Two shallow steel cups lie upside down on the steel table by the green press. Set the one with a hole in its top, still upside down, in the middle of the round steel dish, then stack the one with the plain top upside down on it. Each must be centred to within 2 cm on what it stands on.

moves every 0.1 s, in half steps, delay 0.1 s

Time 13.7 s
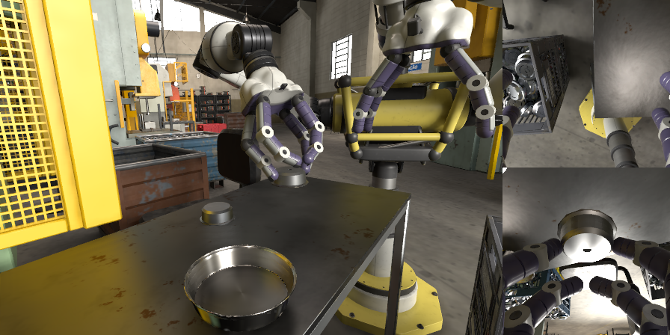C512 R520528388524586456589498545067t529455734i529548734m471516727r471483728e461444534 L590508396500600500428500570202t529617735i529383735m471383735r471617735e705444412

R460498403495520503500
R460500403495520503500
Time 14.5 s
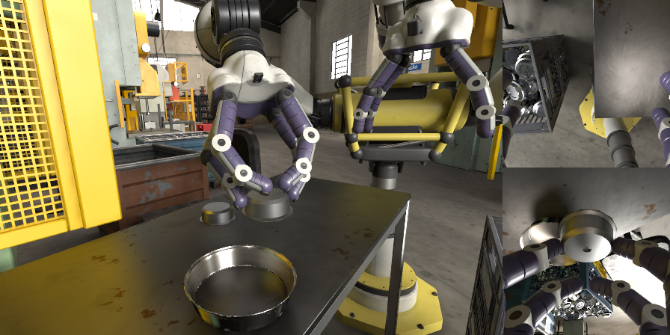C512 R502528344513587452597498522067t529455734i529548734m471516727r471483728e478445499 L590508396500600500428500570202t529617735i529383735m471383735r471617735e705444412

R464504412495516503500
R468506426495516503500e516548444
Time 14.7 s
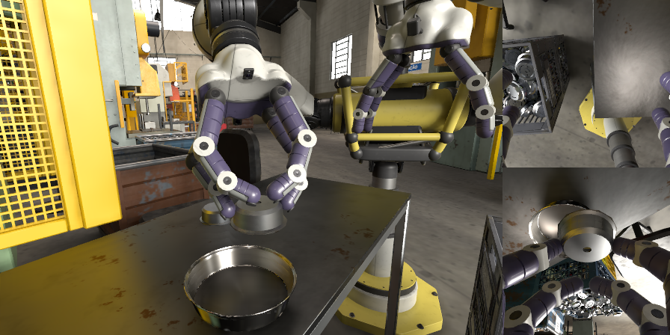C512 R498528334510587451598498517067t529455734i529548734m471516727r471483728e483448490 L590508396500600500428500570202t529617735i529383735m471383735r471617735e705444412

R478512448495514505500e498558463
R484518465495514505500e492550479
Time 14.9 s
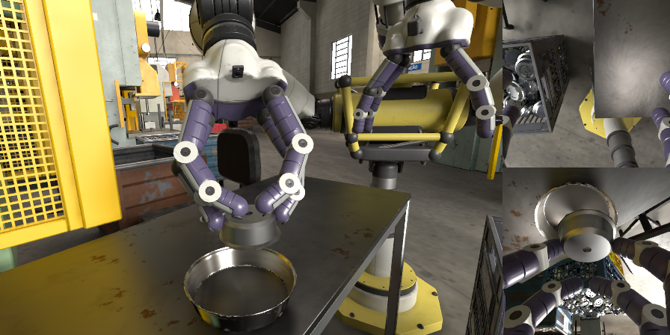C512 R496529327508587451599498512067t529455734i529548734m471516727r471483728e483455485 L590508396500600500428500570202t529617735i529383735m471383735r471617735e705444412

R492514484495510503500
R495504495
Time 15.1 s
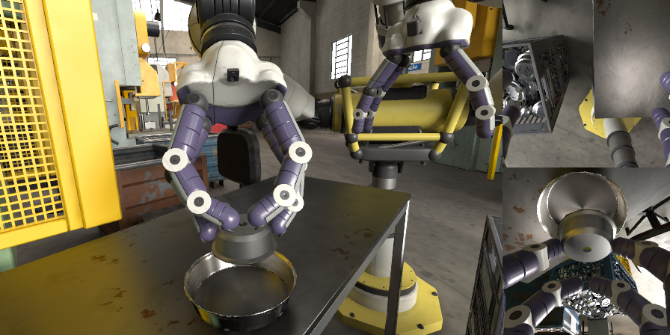C512 R494531324505587450600499508067t529455734i529548734m471516727r471483728e483459483 L590509396500600500428500570202t529617735i529383735m471383735r471617735e705444412

hold
hold
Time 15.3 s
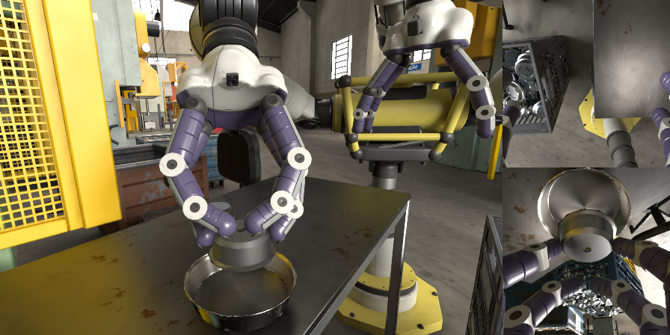C512 R494531323504586449600500507067t529455734i529548734m471516727r471483728e482458484 L590508396500600500428500570202t529617735i529383735m471383735r471617735e705444412

R496518501
R495532503
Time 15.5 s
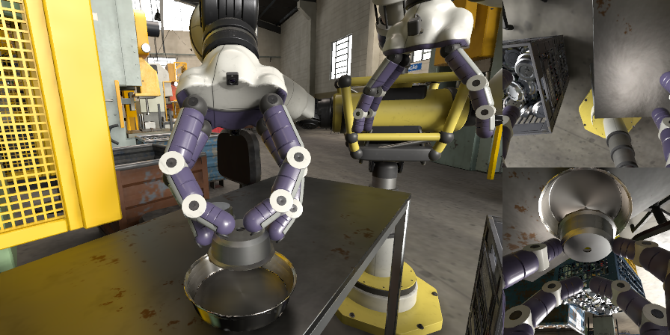C512 R494531323504586449600500507067t529455734i529548734m471516727r471483728e482459484 L590508396500600500428500570202t529617735i529383735m471383735r471617735e705444412

R495546503
R497550503
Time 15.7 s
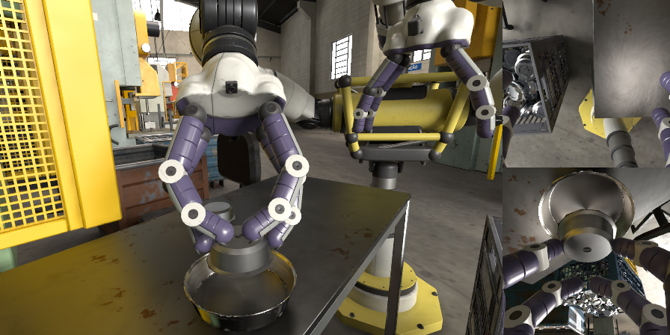C512 R493536324503586449600500507067t529455734i529548734m471516727r471483728e481461484 L590508396500600500428500570202t529617735i529383735m471383735r471617735e706444412

R498544501
R498534501
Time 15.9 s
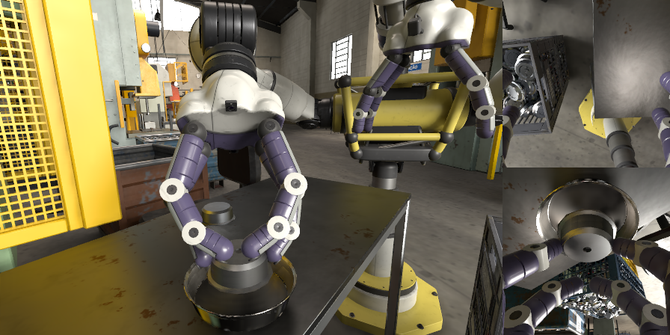C512 R493542324504586449600500507067t529455734i529548734m471516727r471483728e480463484 L590508396500600500428500570202t529617735i529383735m471383735r471617735e706444412

R499522502
R501516502
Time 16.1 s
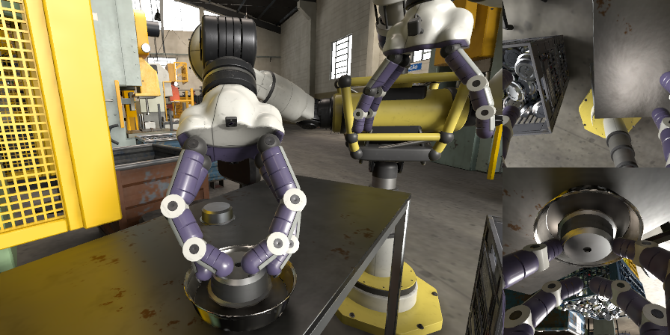C512 R493545324504586449600500507067t529455734i529548734m471516727r471483728e480464484 L590508396500600500428500570202t529617735i529383735m471383735r471617735e706444412

R500508500
hold
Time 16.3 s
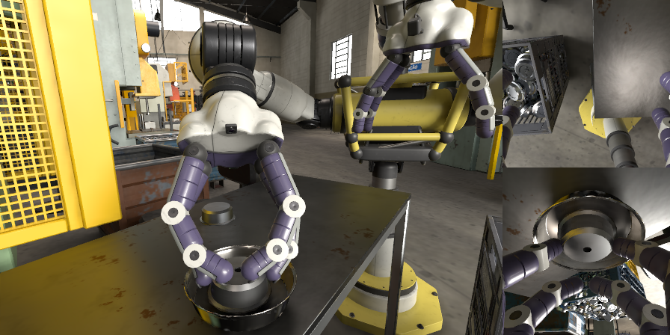C512 R493547324504586449600500507067t529455734i529548734m471516727r471483728e479464484 L590508396500600500428500570202t529617735i529383735m471383735r471617735e705444412

hold
hold
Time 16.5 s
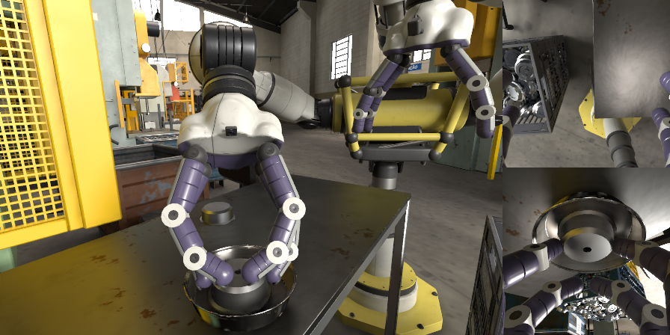C512 R493546324504586449600500507069t529455735i529549735m471516727r471483728e479464484 L590508396500600500428500570202t529617735i529383735m471383735r471617735e705444412

R500500500t500511498i500483497
Rt500500501i500499500
Rt500498500i500502500m500502500r500498500
Rt500496500i500504500m500505501r500495501
Rt500492499i500508500m500518503r500482503
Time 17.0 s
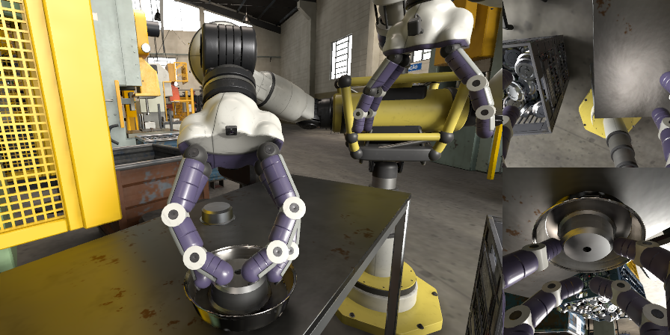C512 R493546324504586449600500507073t529453735i529551735m471518727r471481728e480464484 L590508396500600500428500570202t529617735i529383735m471383735r471617735e705444412

Rt500492500i500508500m500526506r500475505
Rt500498500i500503500m500525506r500476505
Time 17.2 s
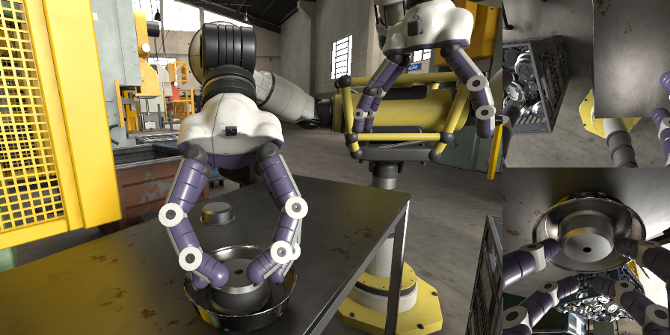C512 R493547324504586449600500507082t529448734i529555735m471531730r471468730e480464484 L590508396500600500428500570202t529617735i529383735m471383735r471617735e705444412

Rt500501500i500497500m500517504r500484504
R500490500m500509502r500491502
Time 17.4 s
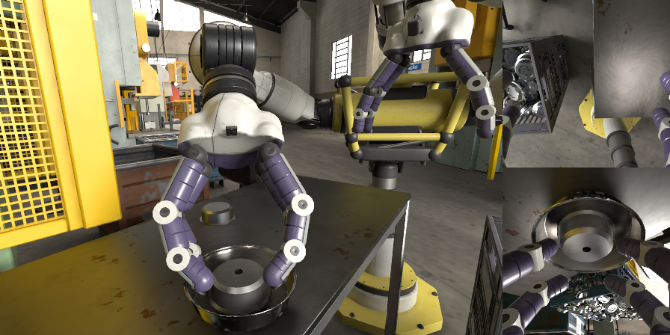C512 R493546324504586449600500507082t529448735i529555735m471545734r471455733e480464484 L590508396500600500428500570202t529617735i529383735m471383735r471617735e706444412

R500472500i500496500
R500446506t500502500i500496500
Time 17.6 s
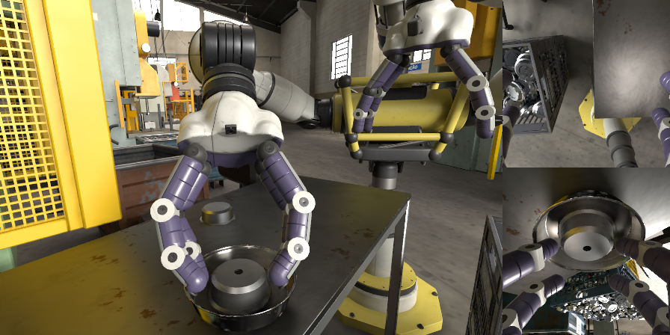C512 R493544324504586449600500507079t529449734i529553735m471548734r471452734e480463484 L590508396500600500428500570202t529617735i529383735m471383735r471617735e705444412

R497424519t500501500
R491426544t500501500m500501500r500499500
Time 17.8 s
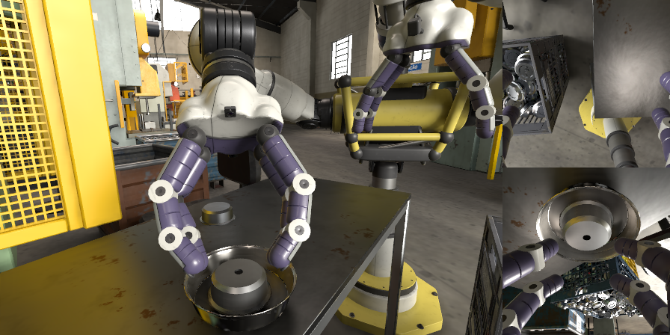C512 R492536326504585448600500507076t529450734i529551735m471549734r471451734e479460487 L590508396500600500428500570202t529617735i529383735m471383735r471617735e706444412

R486446572500502500500
R482470594502504499500
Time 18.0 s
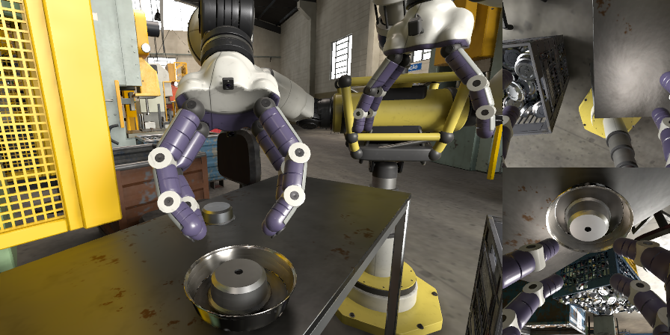C512 R491529333502585448600501506075t529450734i529550735m471549734r471451734e476455494 L590508396500600500428500570202t529617735i529383735m471383735r471617735e706444412

R480486605501504498500
R479496607501504498500
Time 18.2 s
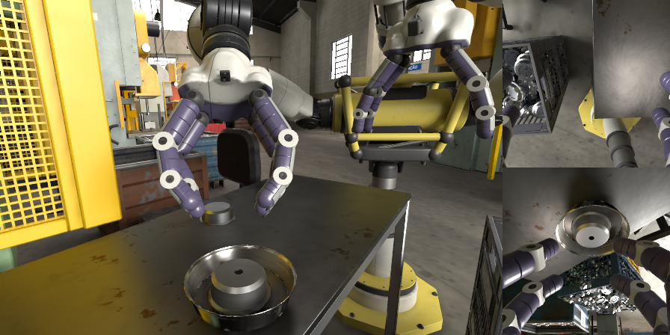C512 R489527345501585447600501504075t529450734i529550735m471549734r471451734e469452506 L590508396500600500428500570202t529617735i529383735m471383735r471617735e706444411

R478502605503502497500
R480504605506502498500
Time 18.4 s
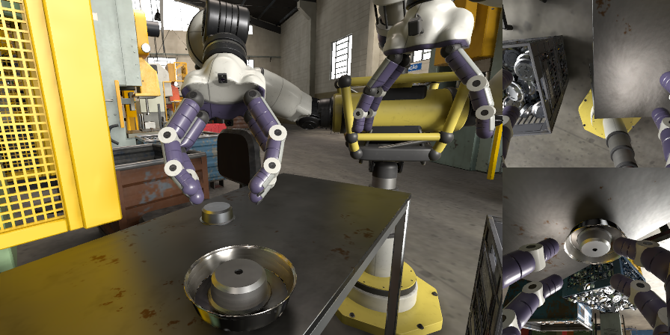C512 R486527356500584446600501502075t529450734i529550735m471549734r471451734e464452517 L590508396499600500428500570202t529617735i529383735m471383735r471617735e706444411

R480502605506504498500
R479502607506504498500e461518593
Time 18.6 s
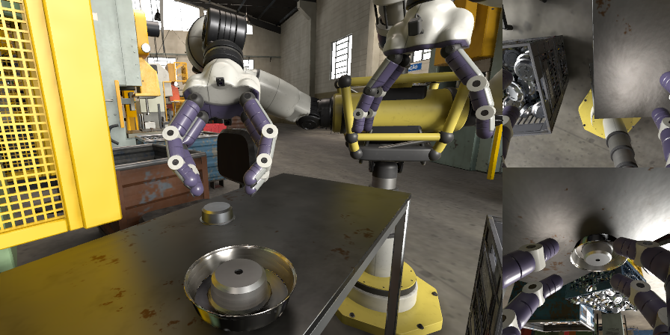C512 R484527367499585447600501500075t529450734i529550735m471549734r471451734e459452527 L590508396500600500428500570202t529617735i529383735m471383735r471617735e706444411

R479502607505504497500e462528591
R478506605505504497500
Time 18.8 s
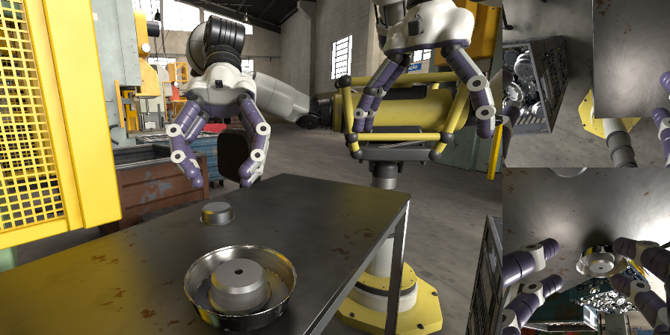C512 R482527379498585447600501498075t529450734i529550735m471549734r471451734e455456539 L590508396499600500428500570202t529617735i529383735m471383735r471617735e706444411

R480506605506504498500
R483508600506504498500
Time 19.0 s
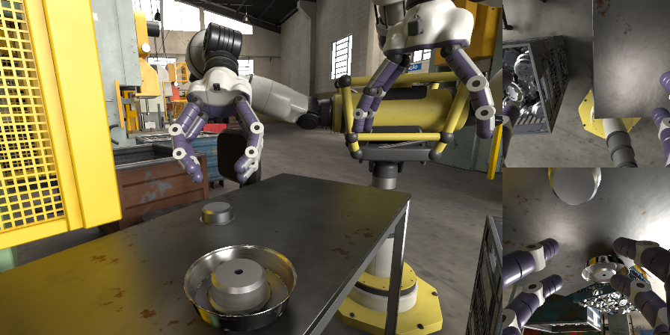C512 R479527391498585447600501496075t529450734i529550735m471549734r471451734e451460550 L590508396500600500428500570202t529617735i529383735m471383735r471617735e706444411

R483514585
R486522564506502498500
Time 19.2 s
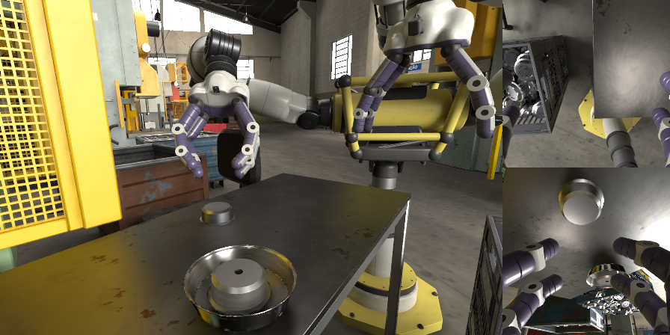C512 R478528400497584447600500495075t529450734i529550735m471549734r471451734e448464559 L590508396499600500428500570202t529617735i529383735m471383735r471617735e706444411

R492528541506504498500
R499522519
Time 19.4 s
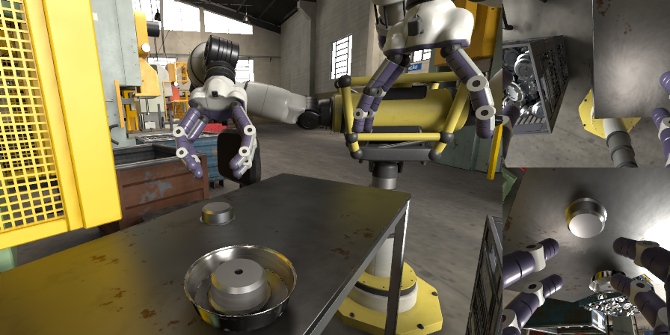C512 R477531405497585447600500494075t529450734i529550735m471549734r471451734e447468563 L590508396500600500428500570202t529617735i529383735m471383735r471617735e706444411

hold
R498502501
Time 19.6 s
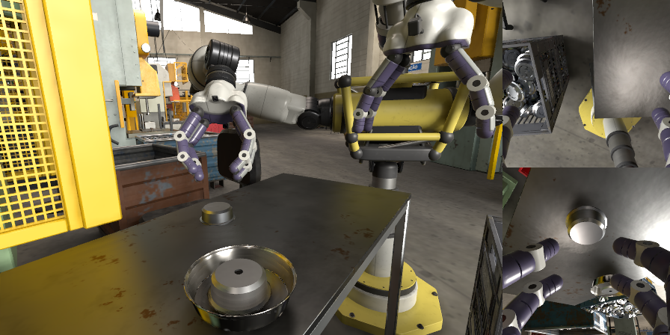C512 R477533406497585448600500493075t529450734i529550735m471549734r471451734e447468563 L590508396500600500428500570202t529617735i529383735m471383735r471617735e706444412

hold
hold
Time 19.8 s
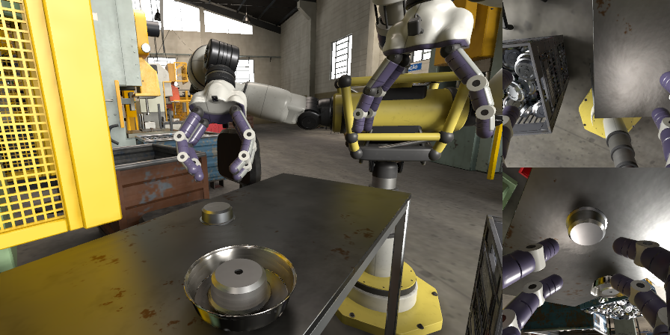C512 R476533406497586449600500494075t529450734i529550735m471549734r471451734e447468563 L590508396500600500428500570202t529617735i529383735m471383735r471617735e705444412

R500508485t500492500i500508499m500508500r500491500
R499518471e503494472
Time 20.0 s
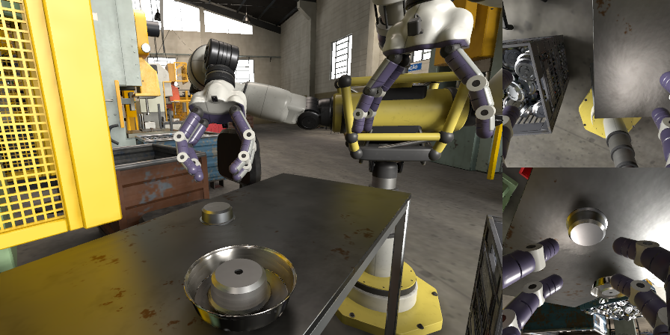C512 R476533405497586449600500494077t529449734i529551735m471550734r471449734e447467562 L590508396500600500428500570202t529617735i529383735m471383735r471617735e705444412

R499532459i500507500e504492462
R498540455m500503500e506490459
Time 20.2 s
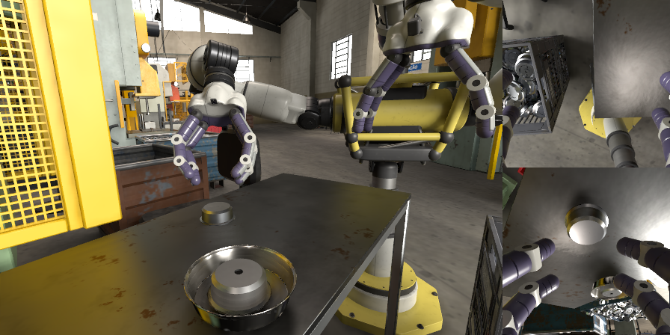C512 R476537400497586449600500494089t529443734i529557734m471556734r471443734e448466557 L590508396500600500428500570202t529617735i529383735m471383735r471617735e705444412

R499544465e502498470
R499546480e499508482
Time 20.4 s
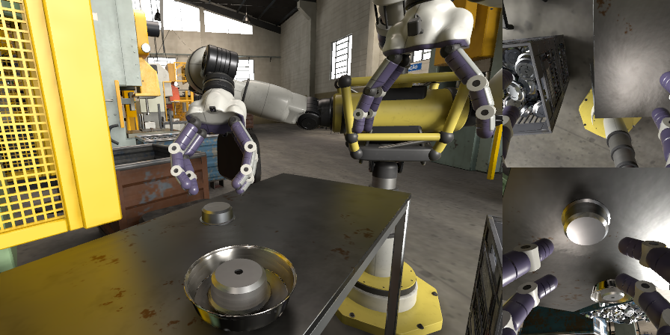C512 R476542396497586450600500494091t529442734i529558735m471557734r471442734e449465553 L590508396500600500428500570202t529617735i529383735m471383735r471617735e705444412

R497542490
R499534498
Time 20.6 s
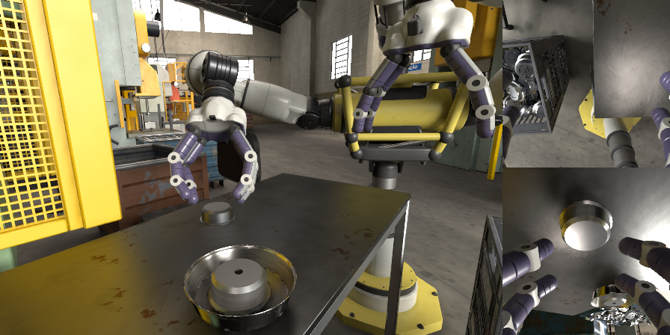C512 R476547395497586450600500493091t529442734i529558735m471557734r471442734e449466551 L590508396500600500428500570202t529617735i529383735m471383735r471617735e705444412

R501522502
R501516502498500501500
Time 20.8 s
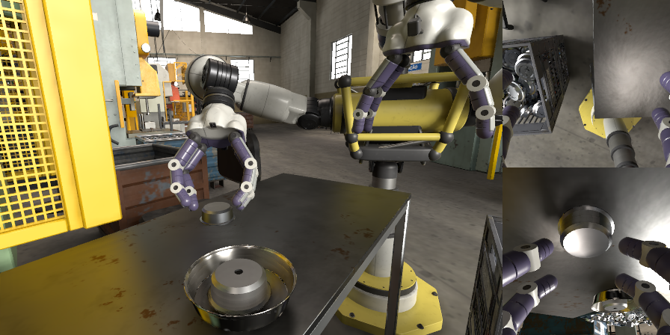C512 R476549395497586449600500493091t529442734i529558735m471557734r471442734e448467551 L590508396500600500428500570202t529617735i529383735m471383735r471617735e705444412

R500512500
R500504500
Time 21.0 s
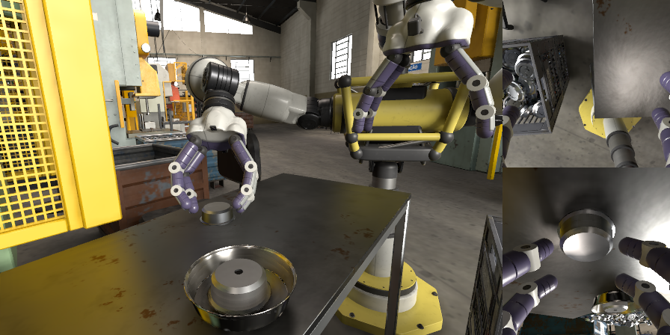C512 R476550395497586449600500493091t529442734i529558735m471557734r471442734e448467551 L590508396500600500428500570202t529617735i529383735m471383735r471617735e706444412

hold
hold
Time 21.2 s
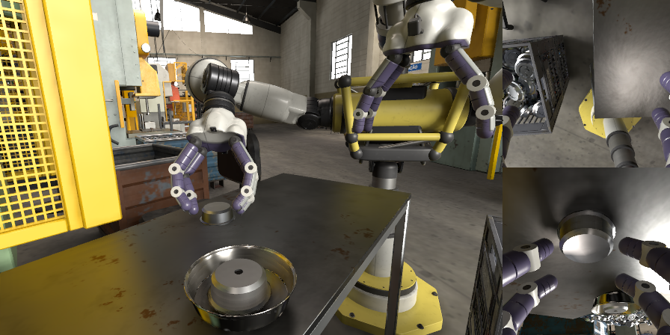C512 R476550395497586449600500493091t529442734i529558735m471557734r471442734e448467552 L590508396500600500428500570202t529617735i529383735m471383735r471617735e706444412

R500504500t500506500i500494500m500494500r500506500
R500506500t500512500i500488500m500488500r500512500
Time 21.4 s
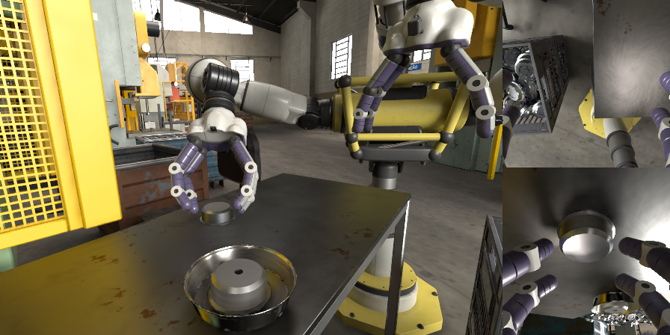C512 R476551395497586449600500493089t529443734i529557735m471556734r471443734e448468552 L590508396500600500428500570202t529617735i529383735m471383735r471617735e705444412

Rt500512500i500488500m500488500
Rt500512500i500488500m500488500r500512500
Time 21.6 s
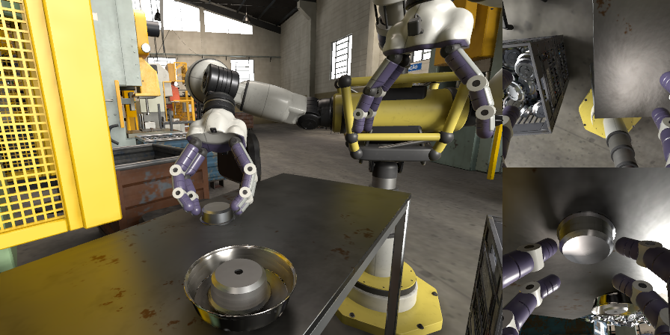C512 R476551395497586449600500493074t529451735i529550735m471548735r471451734e448468551 L590508396500600500428500570202t529617735i529383735m471383735r471617735e705444412

R500500500t500499500i500500499m500488500r500511500
Rt500501499i500497499m500499500r500500501
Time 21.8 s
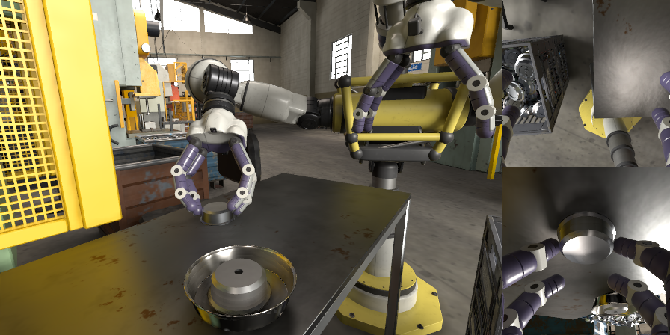C512 R476551395497586449600500494073t529452735i529550735m471542734r471457734e448468552 L590508396500600500428500570202t529617735i529383735m471383735r471617735e705444412

Rt500508498i500487497m500493498r500506498
Rt500517496i500476495m500485495r500515495
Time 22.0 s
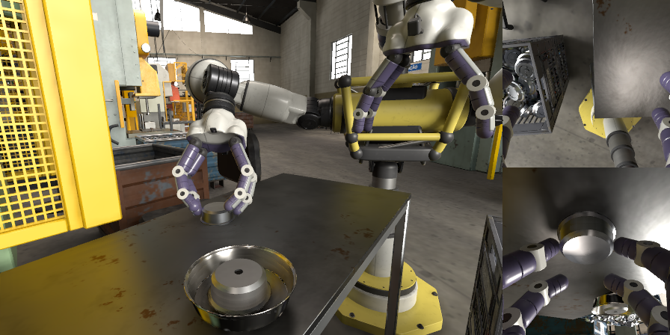C512 R476551395497586449600500493073t529452734i529550735m471540734r471458734e448468551 L590508396500600500428500570202t529617735i529383735m471383735r471617735e705444412

Rt500521494i500470492m500477492r500524492
Rm500482494r500518494
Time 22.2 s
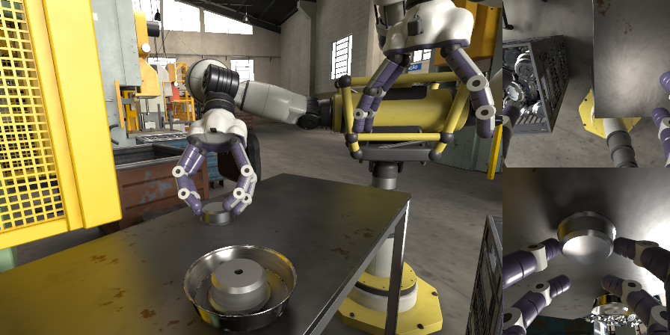C512 R476551395497586449600500493070t529453734i529549735m471527730r471471730e448468551 L590508396500600500428500570202t529617735i529383735m471383735r471617735e705444412

Rt500523495i500468492m500488497r500512497
Rt500522495m500496500r500504500
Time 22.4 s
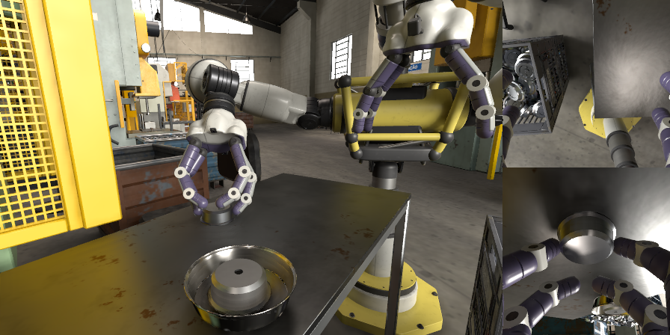C512 R476551395497586449600500493070t529454734i529549734m471518727r471480727e448468551 L590508396500600500428500570202t529617735i529383735m471383735r471617735e705444412

hold
hold
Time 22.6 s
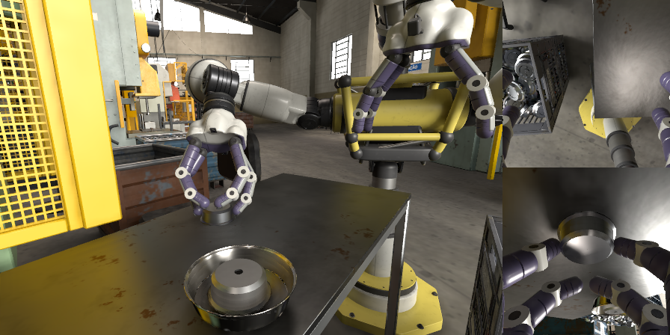C512 R476551395497586449600500493070t529454734i529549735m471517727r471482728e448468552 L590508396500600500428500570202t529617735i529383735m471383735r471617735e705444412

R500496500
R500492500
R500482500
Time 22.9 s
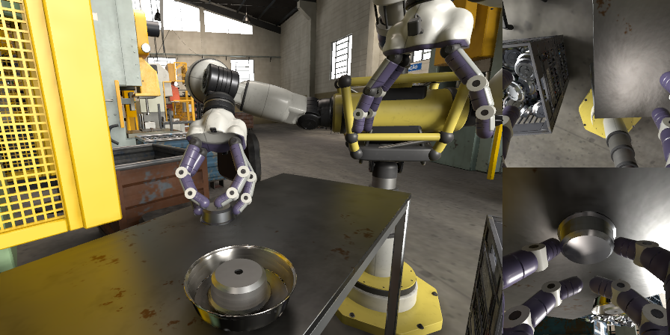C512 R476550395497586449600500494070t529454734i529549735m471517727r471482728e448467552 L590508396500600500428500570202t529617735i529383735m471383735r471617735e705444412

R501472502
R501462502
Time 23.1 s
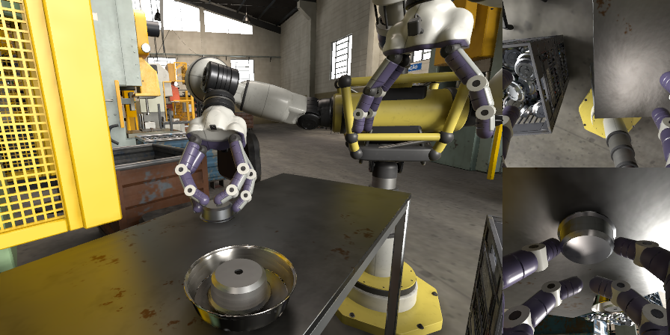C512 R476548395497586448600500493070t529454734i529549735m471517727r471482728e448467552 L590508396500600500428500570202t529617735i529383735m471383735r471617735e705444412

R499450498500498500500
R500434494e505484497
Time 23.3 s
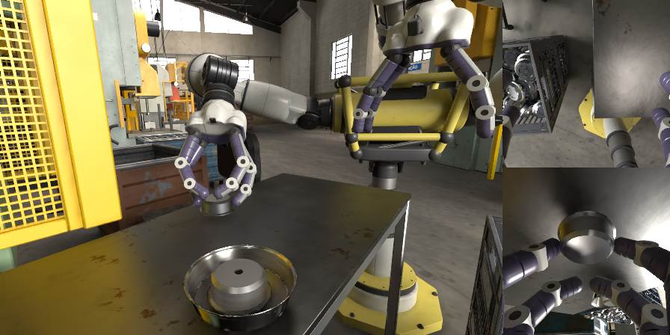C512 R476542395497585448600500494070t529454734i529549735m471517727r471482728e449465553 L590508396500600500428500570202t529617735i529383735m471383735r471617735e705444412

R503424489502496499500
R507426465
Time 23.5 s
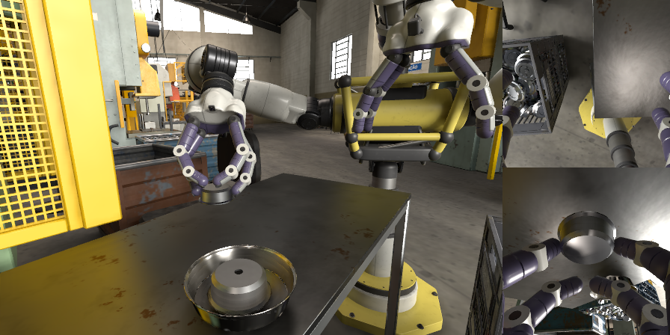C512 R476534394498586448600500496070t529454734i529549735m471517727r471482728e449463552 L590508396500600500428500570202t529617735i529383735m471383735r471617735e705444412

R515434440500496500500
R520458420501496502500
